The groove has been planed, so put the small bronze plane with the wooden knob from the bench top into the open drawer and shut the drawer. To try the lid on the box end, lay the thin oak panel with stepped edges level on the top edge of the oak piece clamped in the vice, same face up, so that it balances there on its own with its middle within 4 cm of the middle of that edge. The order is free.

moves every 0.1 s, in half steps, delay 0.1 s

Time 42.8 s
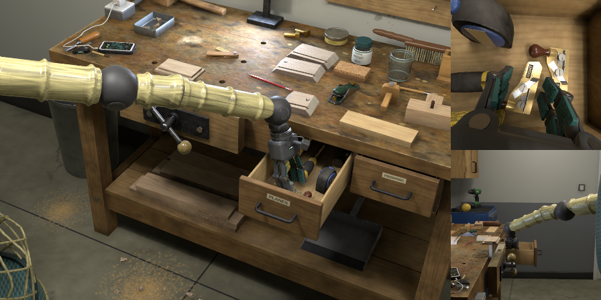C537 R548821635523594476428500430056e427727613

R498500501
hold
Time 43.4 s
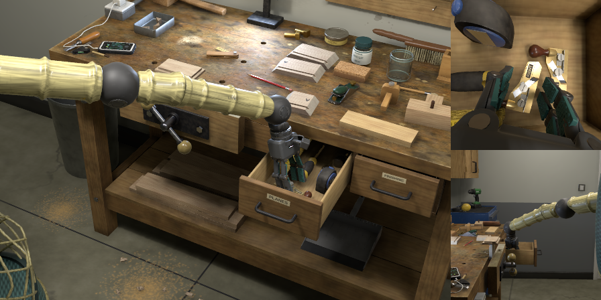C537 R549818634523594476428500430056e430719610

R496420501500500500500
R498404499e517398461
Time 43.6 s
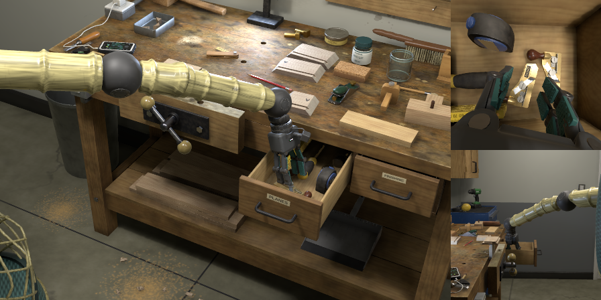C537 R548809634524594476428500430056e432708606

R495402497
R492414486
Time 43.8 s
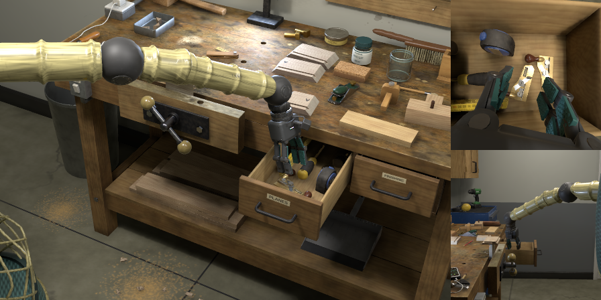C537 R548798634524594476428500430056e433697602

R488432476500500500497
R482448463
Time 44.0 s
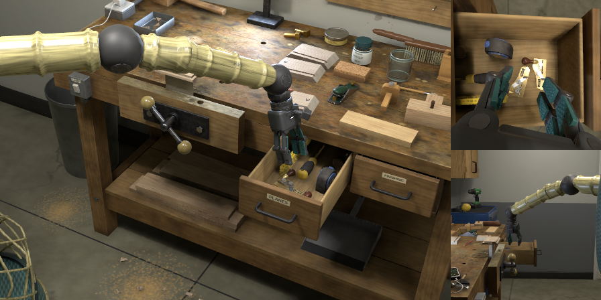C537 R547791632524594476428501430054e434687597

R477460450502496501488
R470474431506490500500
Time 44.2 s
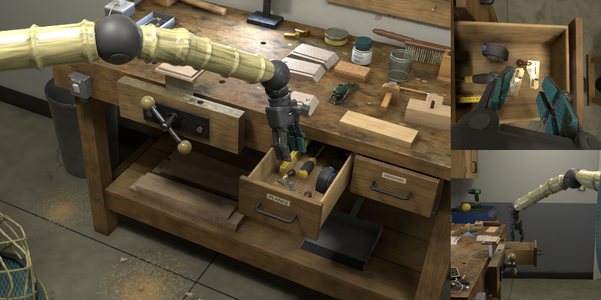C537 R544786626525594477429501429042e434679591

R463488413510486497488e491430385
R461496405510482497500e486446375
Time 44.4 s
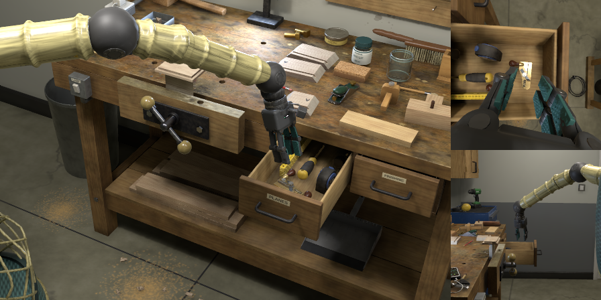C537 R540785617527594481433504426031e433670578

R461498405510482497487
R463498406510482497500
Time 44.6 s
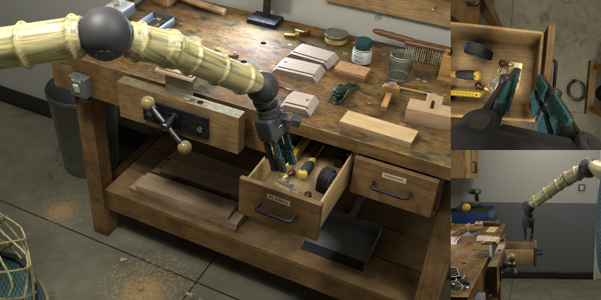C537 R536785606529595486439508421019e431665565

R461500407510482497489
R461506407509482496500
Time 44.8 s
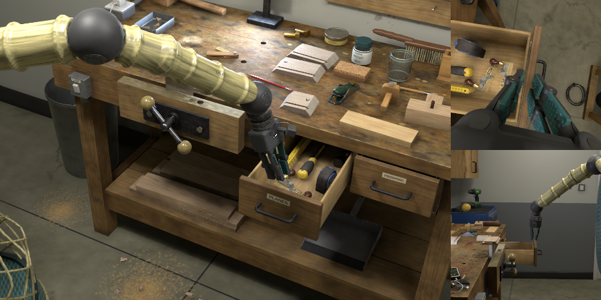C537 R532785596531595492445511417007e427661553

R464518410509482496493e469496396
R470546425507486496500e478522417
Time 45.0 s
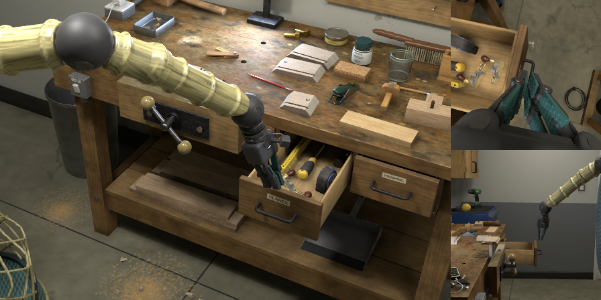C537 R528787586534594497451515414000e424660542

R480572447505490497500e493542450
R489592474e510554489
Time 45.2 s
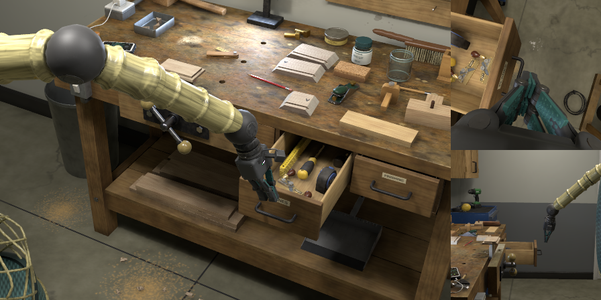C537 R526795579535594501455518413000e423664536

R498596494e519558516
R505584511e523556533
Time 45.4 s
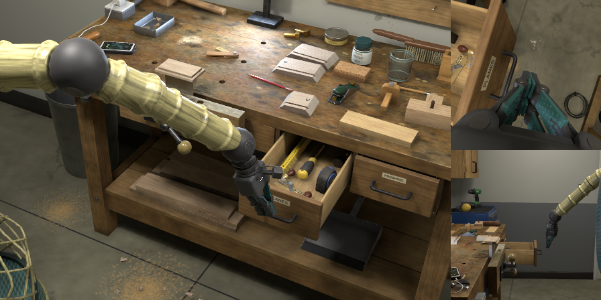C537 R526806578535594501455518412000e425671537

R510566524e522552538
R519536541
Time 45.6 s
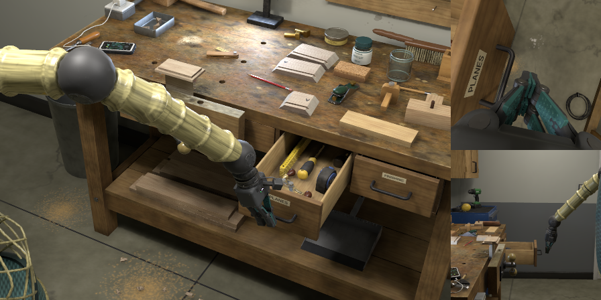C537 R527813581535594501455518413000e427677541

R525510549
R534498566501498498500
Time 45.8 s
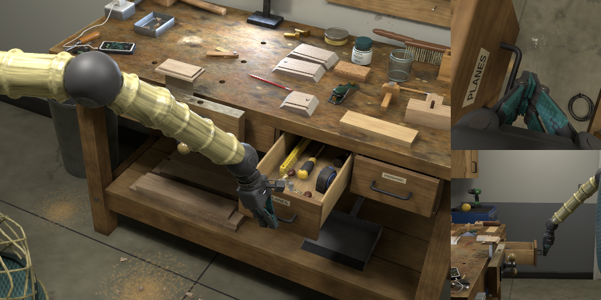C537 R529815585535594501455518413000e429680545

R543498578
R548498589504500499500
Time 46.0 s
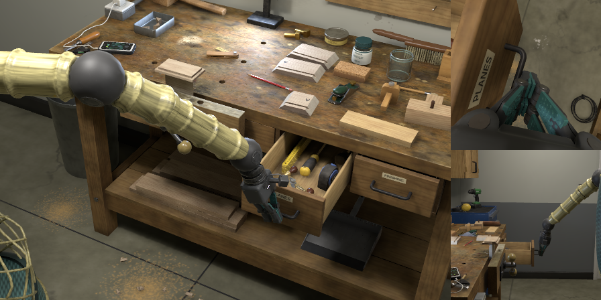C537 R534815593535593502456519412000e431683551

R549498593506500498500
R549498593
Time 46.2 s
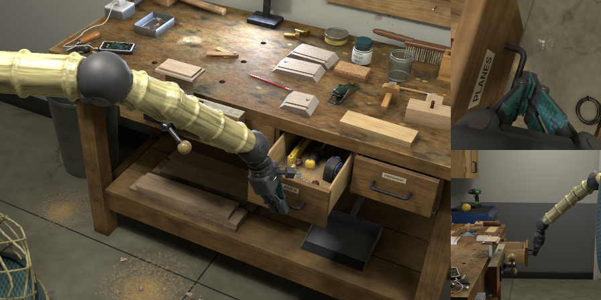C537 R539815603535593504456520413000e433688558

R548498589503500497500
R548498589505500497500
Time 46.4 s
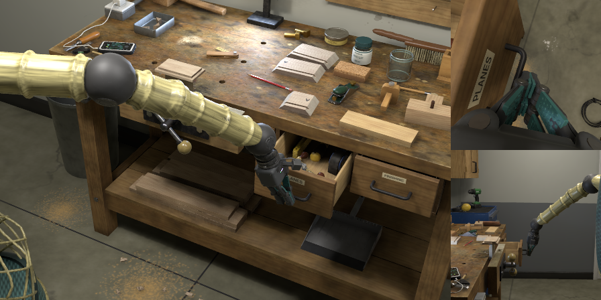C537 R544815612536593505456521413000e434693566

R548498589506500498500e505562569
R548498591506498498500
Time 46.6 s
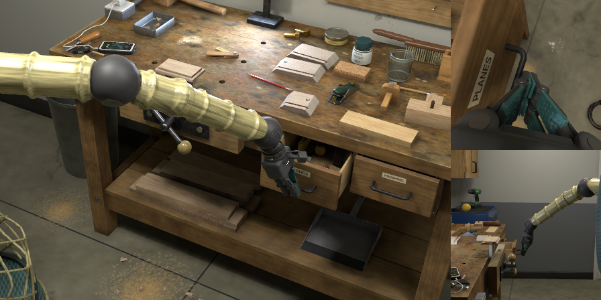C537 R549815621536593506456523413000e435700573

R547498587
R540498576503500497500
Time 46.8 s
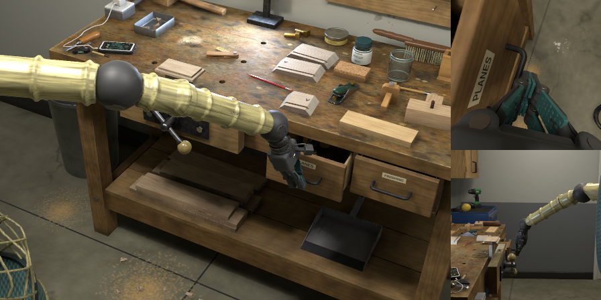C537 R554815630536593508457524413000e434707583

R533498562
R524496545
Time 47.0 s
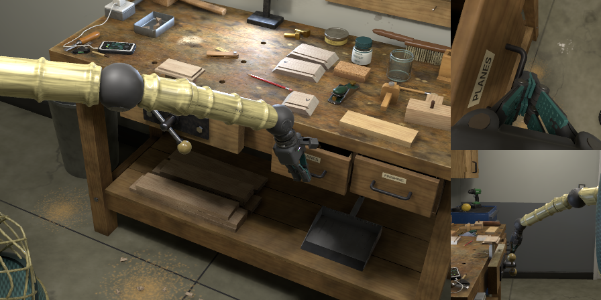C537 R557815636536593509457525413000e433714591

R516498531
R509498518
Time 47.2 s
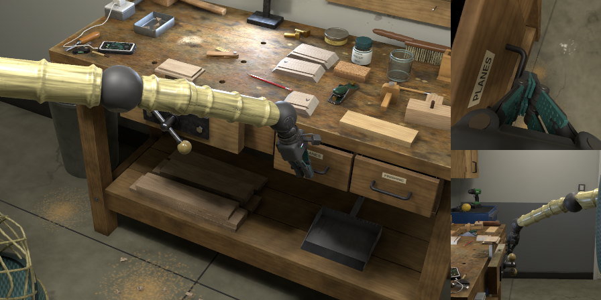C537 R559815639536593509457525413000e432718597

R505498511
hold
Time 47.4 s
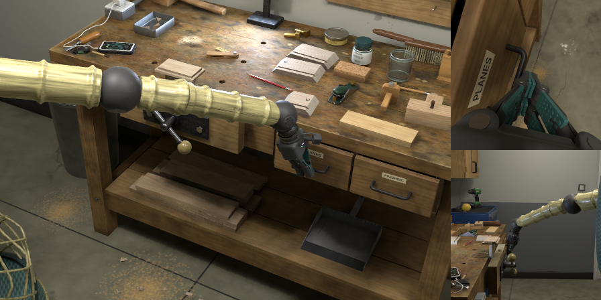C537 R559815639536593509457525413000e432719598

R504498509
R504498509499502498510
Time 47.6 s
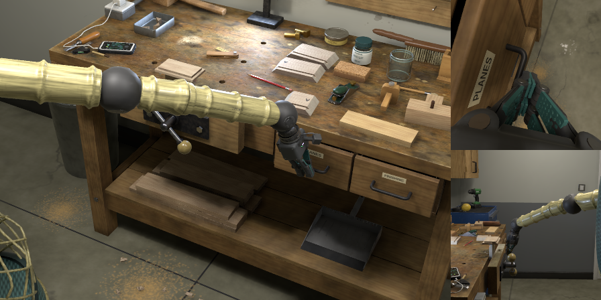C537 R559815639536593509457525413000e432719597

R499496498499502498507
R492492486501500498516
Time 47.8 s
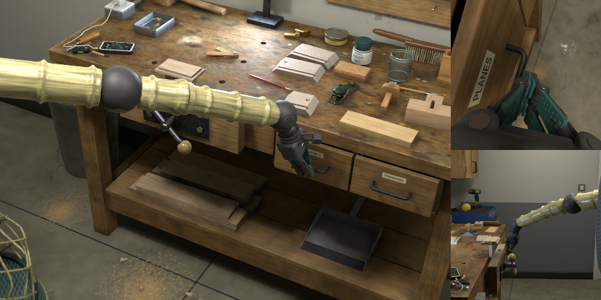C537 R559815639537592509457525413004e432717596

R478490464
R467482445500502500540
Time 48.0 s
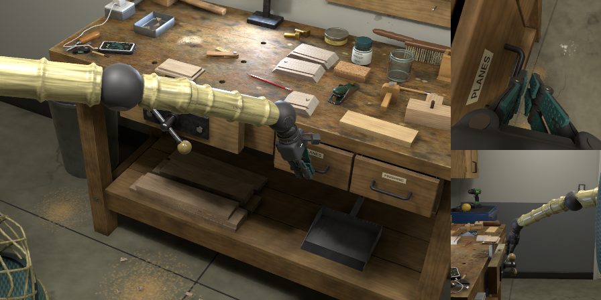C537 R557814636538592509458526413016e434710589

R462468431501502502540
R461460428501500502540e501420401
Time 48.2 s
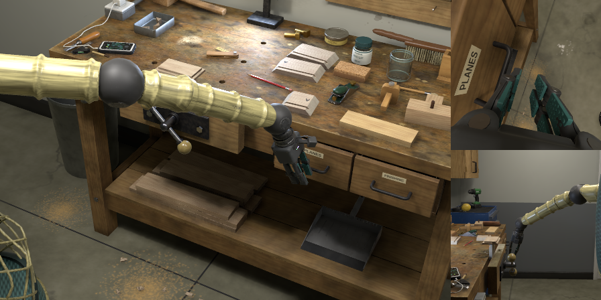C537 R553811629538592509457526414053e435701579

R464458433501500502540
R469462446501500502540
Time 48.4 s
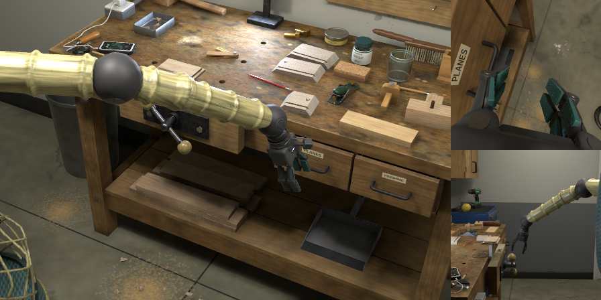C537 R549807621538592509457526414079e435693569

R479472466500500500533
R487480481
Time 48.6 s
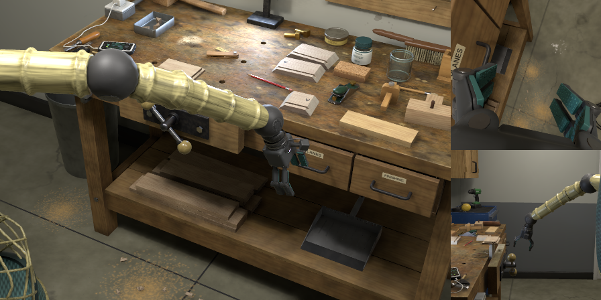C537 R547804617538592509457526414112e434688564

R493490489
hold
